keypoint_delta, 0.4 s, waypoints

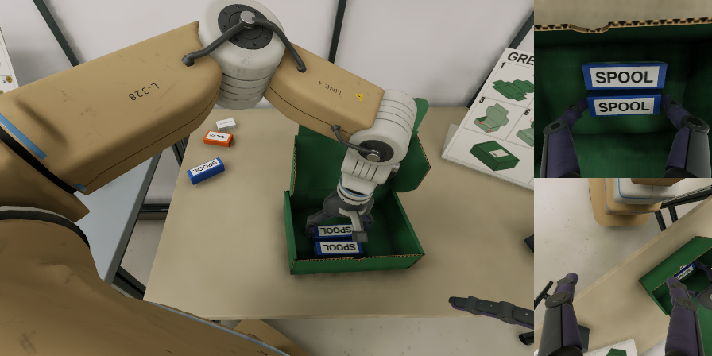R 319 387 45, -16 96 22, -78 -26 57, 126, tips 0 -75 146, 0 74 147. L 154 512 270, 0 100 0, -100 0 -5, 102, tips 0 62 146, 0 -56 147. Base. Head 32 50. Camera 1340, 0 77 64, 100 0 0

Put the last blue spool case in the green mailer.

R500500500i500500500 L500479497495501499504501500t500499500i500497500
